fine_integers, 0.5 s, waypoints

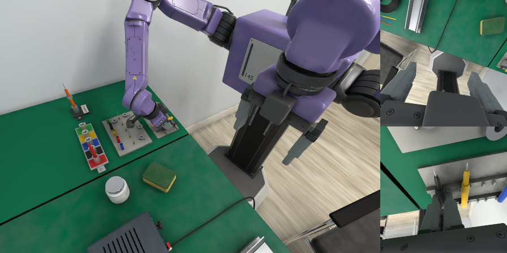R 367 -222 29, -50 8 -86, -17 -99 1, 10. L 431 137 340, 0 0 -100, 0 -100 0, 94. Base. Camera 692 182 600, -51 -44 -74, -71 70 7
36711,-22158,2885,-29864,2538,8057,984,43100,13693,34016,-31414,-3,-4,9400,0,0,0

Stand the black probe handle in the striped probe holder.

36719,-22161,4193,-29891,2541,7922,685,43102,13711,34009,-31416,4,-4,9400,10,0,0
